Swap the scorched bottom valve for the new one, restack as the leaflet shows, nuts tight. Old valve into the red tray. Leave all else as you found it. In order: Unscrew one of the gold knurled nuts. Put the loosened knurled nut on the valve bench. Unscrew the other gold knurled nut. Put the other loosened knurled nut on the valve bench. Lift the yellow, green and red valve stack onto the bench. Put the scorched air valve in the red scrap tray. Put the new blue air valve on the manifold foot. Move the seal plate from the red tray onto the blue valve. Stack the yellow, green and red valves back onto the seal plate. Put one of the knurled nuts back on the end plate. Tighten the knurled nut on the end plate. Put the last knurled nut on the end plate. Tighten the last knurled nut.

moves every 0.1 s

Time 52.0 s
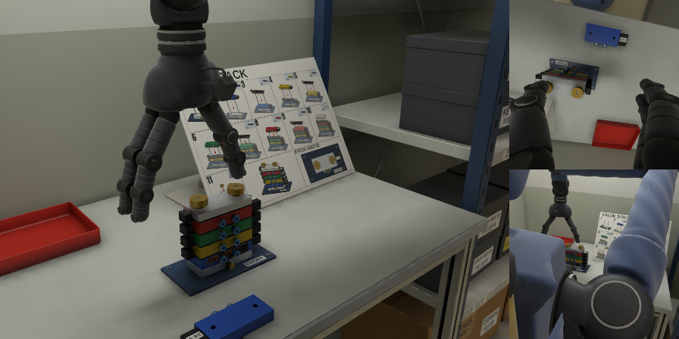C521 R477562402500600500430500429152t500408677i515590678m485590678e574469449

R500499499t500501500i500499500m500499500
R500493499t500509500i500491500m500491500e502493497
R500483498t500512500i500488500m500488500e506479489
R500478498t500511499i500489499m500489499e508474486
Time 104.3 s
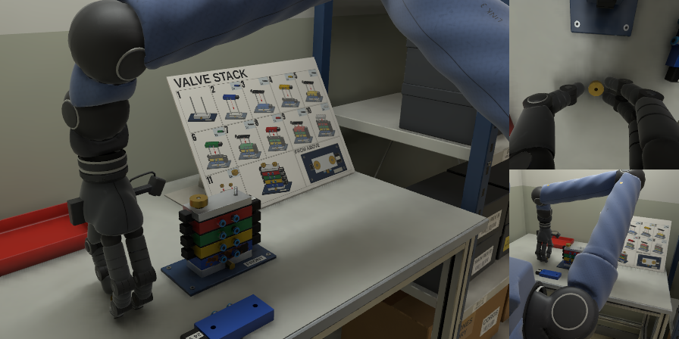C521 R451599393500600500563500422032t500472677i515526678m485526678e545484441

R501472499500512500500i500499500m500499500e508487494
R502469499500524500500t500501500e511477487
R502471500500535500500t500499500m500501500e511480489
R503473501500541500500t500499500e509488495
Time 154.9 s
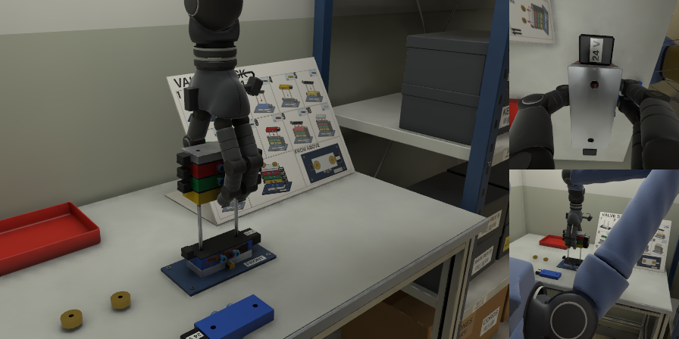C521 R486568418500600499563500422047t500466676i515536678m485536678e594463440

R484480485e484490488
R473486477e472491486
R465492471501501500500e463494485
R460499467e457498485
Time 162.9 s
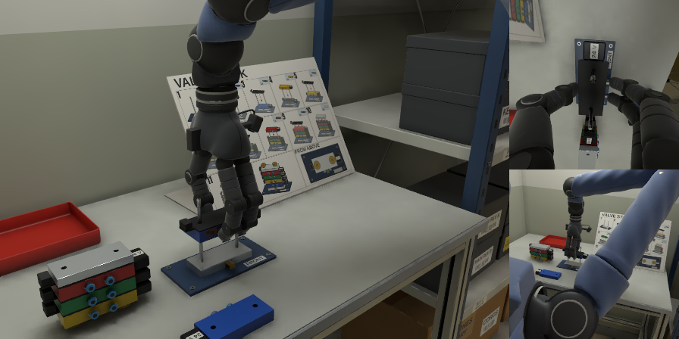C521 R486582418500600500563500422048t500465676i515535678m485535678e590469445

R500463499e508486488
R500464499e507487488
R497467499e503488488
R491471500e496489488
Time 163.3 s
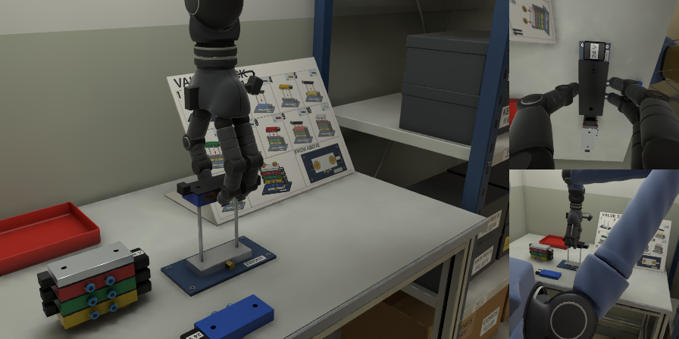C521 R486567418500600500563500422048t500465676i515535678m485535678e594463440

R477481502e481492489
R464491505e467496490
R454500507e457501491
R450506508e453505492
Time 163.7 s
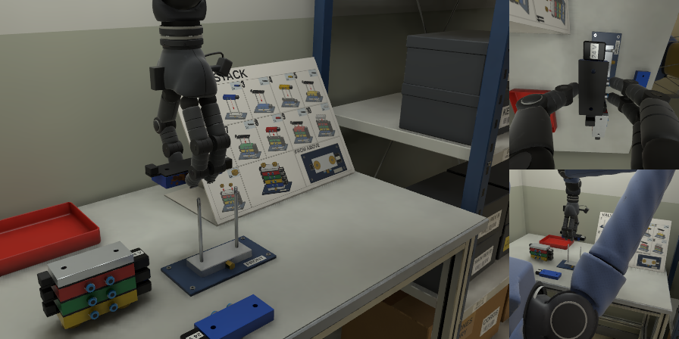C521 R472563421501600499563499422048t500465676i515535678m485535678e581460435

R450511507e452509493
R450513507e453511493
R450514507e453514492
R451515508e453515492
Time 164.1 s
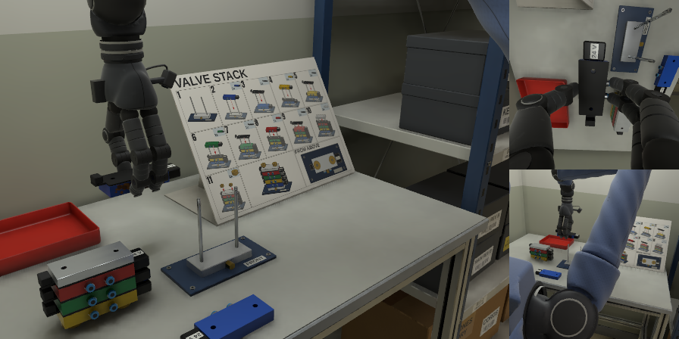C521 R450569425501600499563499422048t500465676i515535678m485535678e560464431

R451517508e453517491
R451517507
R451518507
R452518508
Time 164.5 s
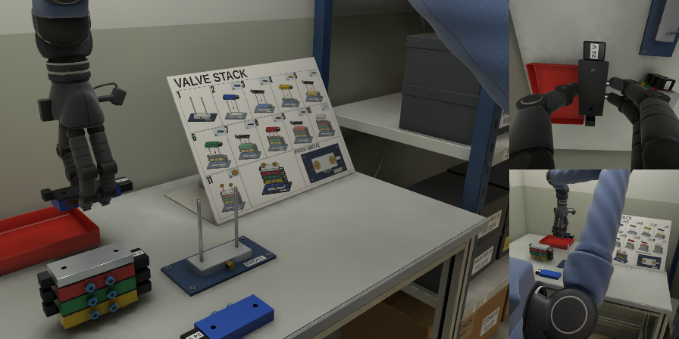C521 R429577429501600499563499422048t500465676i515535678m485535678e540471425

R452519508
R452519507
R455519506
R461516506
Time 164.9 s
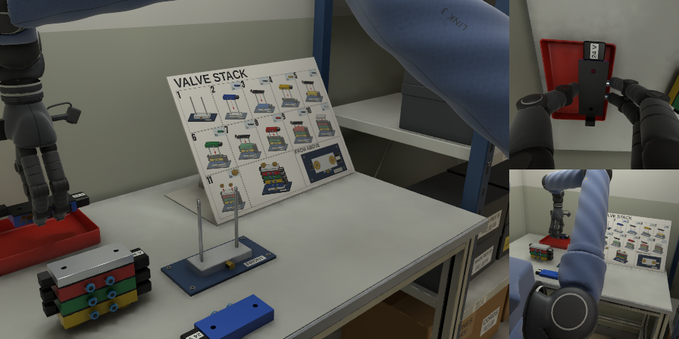C521 R408585432501600499563499422048t500465676i515535678m485535678e520482418

R472511504
R483506502
R493502501
R498499500
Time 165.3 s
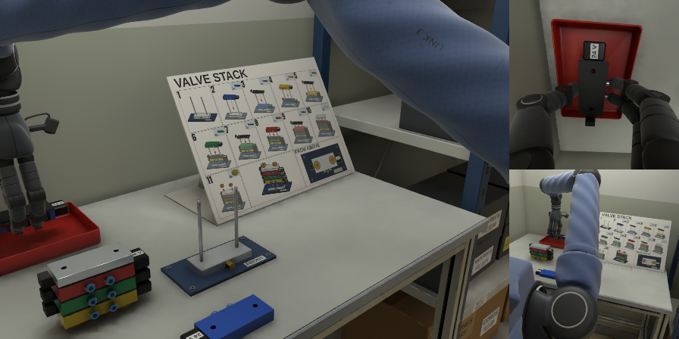C521 R400589434501600499563499422048t500465676i515535678m485535678e511488413

hold
hold
R502508498501500500500
R504516499e499507506
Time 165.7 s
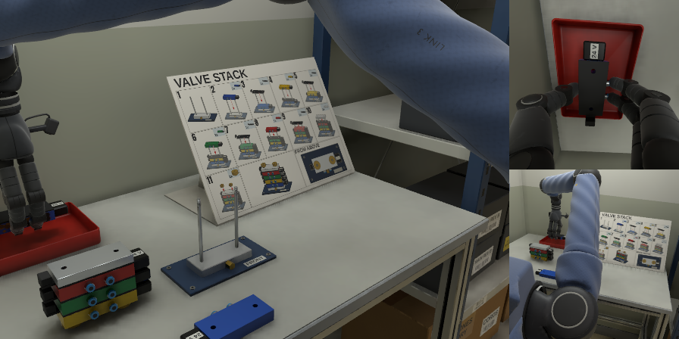C521 R400591434500600500563500422048t500465676i515535678m485535678e511488414

R503520499
R501517499
R500514498
R500508498
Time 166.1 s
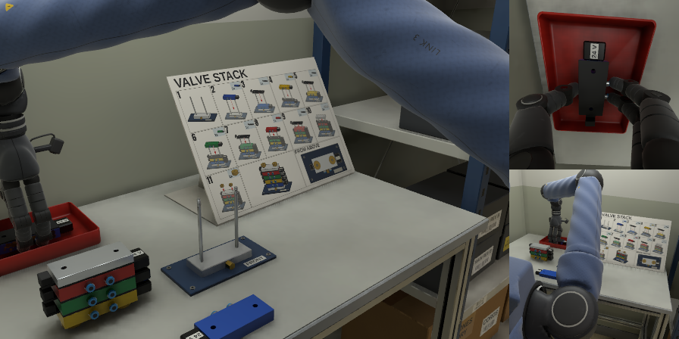C521 R401599434500600500563500422048t500465676i515535678m485535678e511491417

R501503498
hold
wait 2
R500500499t500508498i500494499m500494499
R500499499t500499500i500499500m500499500
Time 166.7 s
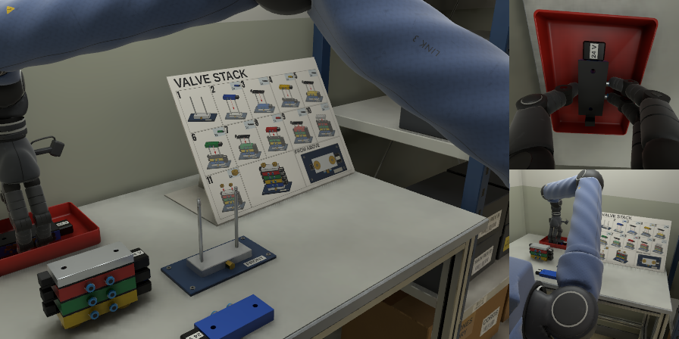C521 R401599434500600500563500422048t500464676i515534677m485534677e511492417

Rt500499500i500501500m500501500
Rt500498500i500503500m500503500
Rt500498500i500504500m500504500
Rt500496500i500506500m500506500
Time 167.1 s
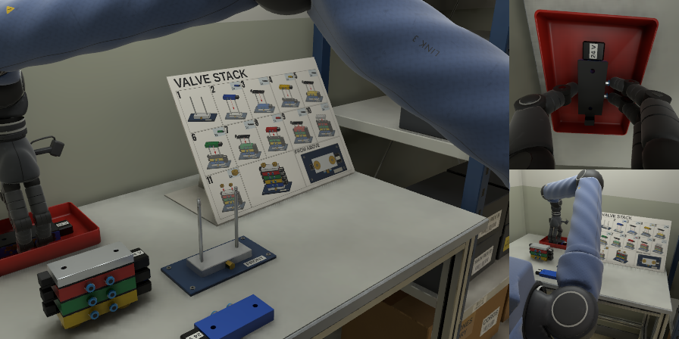C521 R401599434500600500563500422053t500461676i515536677m485536677e511492417

Rt500496500i500507501m500507501
Ri500506501m500506501
Ri500505501m500505501
R501499499
Ri500503500m500503500
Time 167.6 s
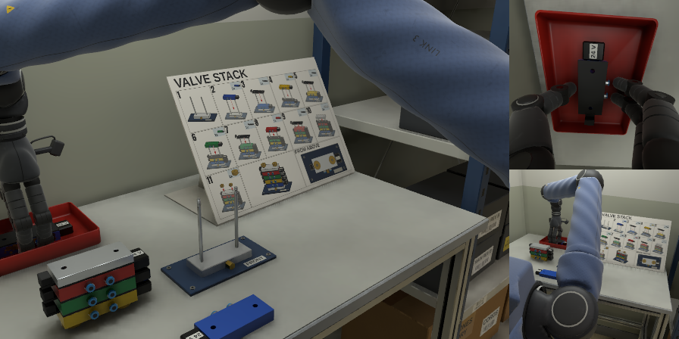C521 R401599434500600500563500422063t500457676i515543678m485543678e512491418

R500499499
hold
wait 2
R501488498t500498500i500502500m500502500
R502478498500499500500
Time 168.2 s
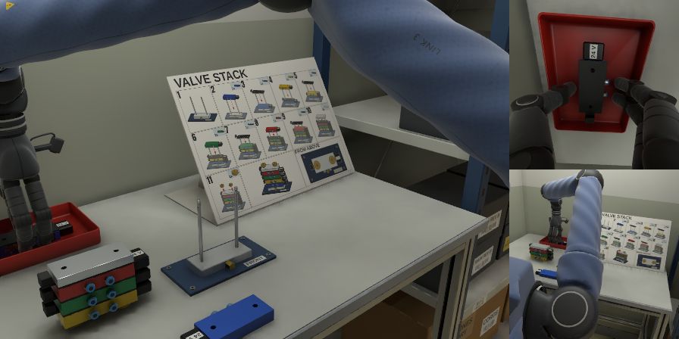C521 R401596434500600500563500422066t500456676i515545678m485545678e512491417

R506474495500497500500i500500501m500500501
R513477491500493500500i500499500m500498500
R525477485500483500500i500498500m500498500e522481506
R535476480500472500500e531477511
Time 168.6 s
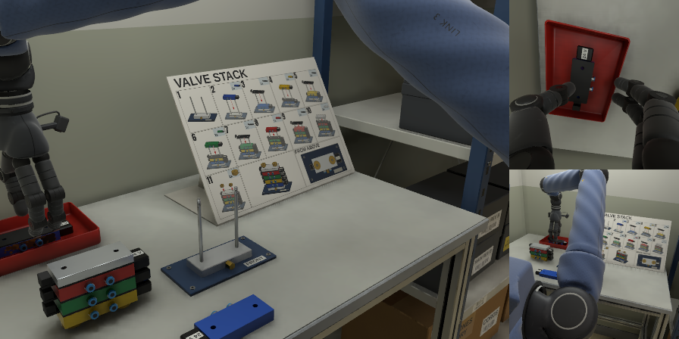C521 R408587430500600500576501435066t500455676i515544678m485544678e519483417

R541477476500463500500
R543480474500458499500
R543482473500456499500
R543484473499455499500
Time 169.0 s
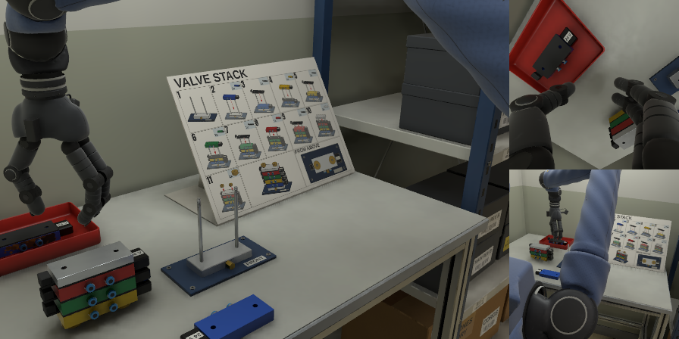C521 R427579419499600501600501492066t500455676i515544678m485544678e536468419

R544486473499455499500e536480506
R545487474500456499500e535482506
R545488473500455499500
R545489472499455499500
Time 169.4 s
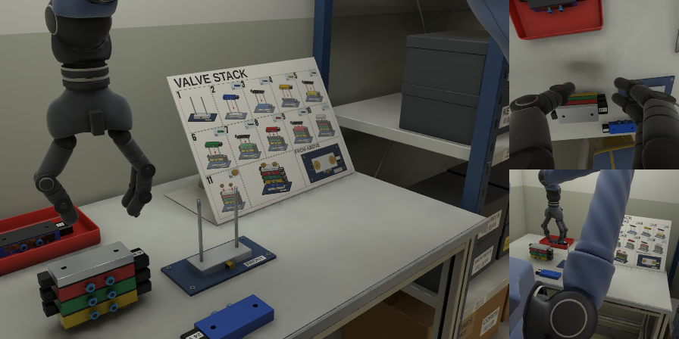C521 R446574408499600501584500555066t500455676i515544678m485544678e554458420

R546492472499455498500e534487504
R546494473500455498500e533492507
R545496473500455499500
R545498472499456499500e532498511
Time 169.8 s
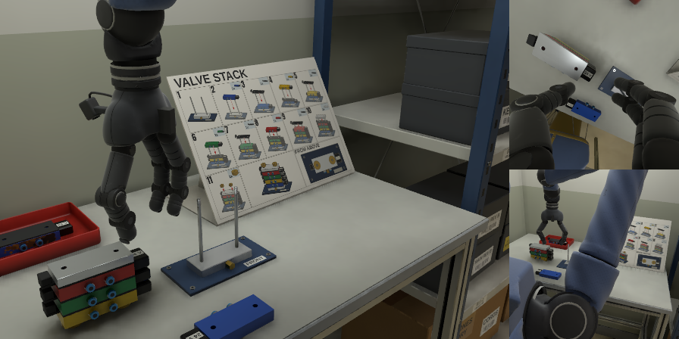C521 R465572397499600501532499595066t500455676i515544678m485544678e570452420

R546501471499456499500e529501514
R545506473500456499500
R543513474500455499500
R540520475500457498500
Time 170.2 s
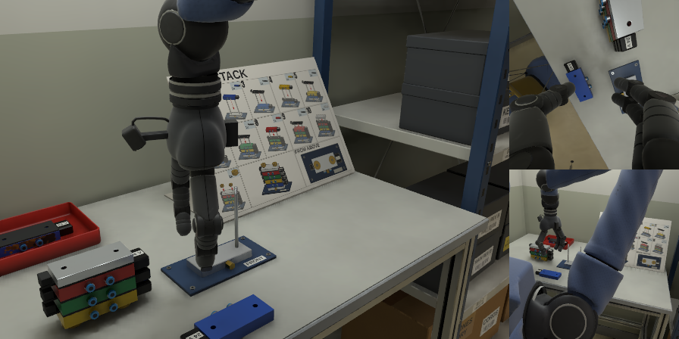C521 R484576386499600501467499594066t500455676i515544678m485544678e583451424

R532528480499465498500e507503506
R522532486499474499500
R512527492499485499500
R505519496499493499500
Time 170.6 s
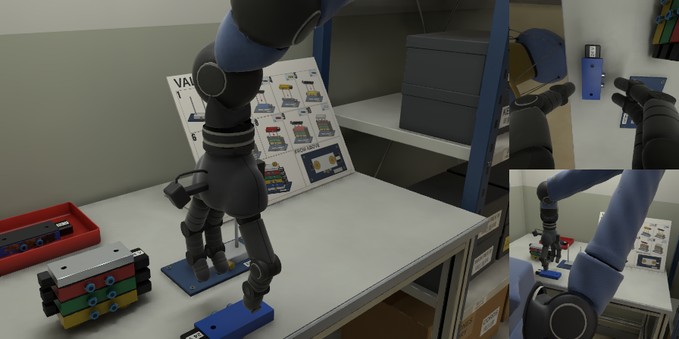C521 R492588381500600500438500578066t500455676i515544678m485544678e583452426

R501509498
hold
hold
hold
hold
